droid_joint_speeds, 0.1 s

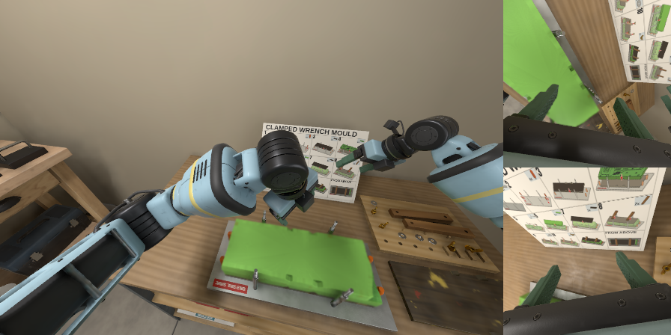R joints 72 54 -37 95 74 -80 27, 584 -333 225, 45 32 -84, 10 -95 -31, 90. L joints 84 0 -62 105 54 -102 125, 416 -114 234, 27 -33 -91, 56 -71 43, 90. Torso joints 472. Base. Head 0 40. Camera 154 0 581, 77 0 -64, 0 -100 0

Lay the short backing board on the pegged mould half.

[-0.01, -0.08, 0.12, -0.20, 0.37, -0.60, 0.10, 0.18, -0.03, 0.01, -0.02, -0.01, -0.01, 0.03, -0.01, 0.18, 0.008, 0.000, 0.000, 0.00, 0.00, 0.00]
